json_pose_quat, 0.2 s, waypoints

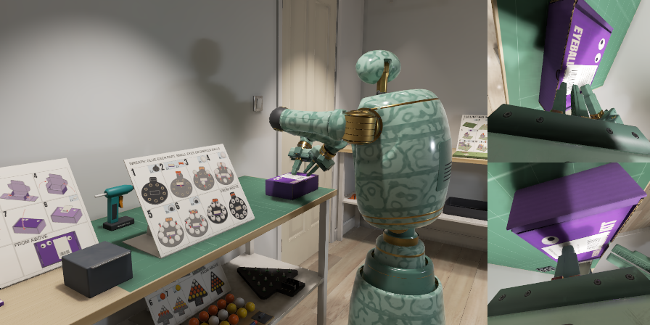R 500 -41 885, 0 65 -76, -100 0 0, 0. L 415 -17 898, 68 0 -74, 74 0 68, 10. Base. Camera -386 1436 1249, 62 -77 -18, -78 -62 -1
{"right": {"position": [0.500, -0.041, 0.885], "rotation": [0.243, -0.662, 0.666, 0.243], "gripper": 0.000}, "left": {"position": [0.415, -0.017, 0.898], "rotation": [0.257, 0.659, 0.659, 0.257], "gripper": 0.010}, "base": [0.000, 0.000, 0.000]}

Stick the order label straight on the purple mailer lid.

{"right": {"position": [0.499, -0.041, 0.881], "rotation": [0.239, -0.663, 0.667, 0.243]}, "left": {"position": [0.433, -0.012, 0.897], "rotation": [0.260, 0.657, 0.657, 0.262], "gripper": 0.000}}
